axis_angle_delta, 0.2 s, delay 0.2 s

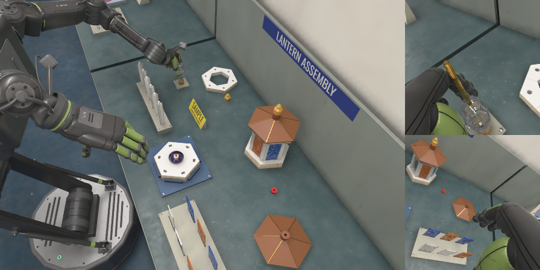R 399 -284 1201, 0 0 -100, 100 0 0, 96, tips 15 -12 123, 21 106 124, 4 106 125, -13 107 122, -28 104 102. L 549 368 844, 36 0 -93, -2 -100 0, 57, tips 15 -11 124, 24 -82 126, 6 -82 125, -10 -41 66, -22 -39 59. Base. Camera 547 -664 1731, 6 60 -80, 100 -10 0

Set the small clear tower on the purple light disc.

right position: 0.0 0.0 0.0
left position: 0.0 0.0 0.0; gripper: 4.2; thumb: 0.0 -0.7 0.0; index: 0.0 0.8 0.0; middle: 0.0 0.9 0.0; ring: 0.0 0.0 0.0; little: 0.0 0.0 0.0
base: 0.0 0.0 0.0
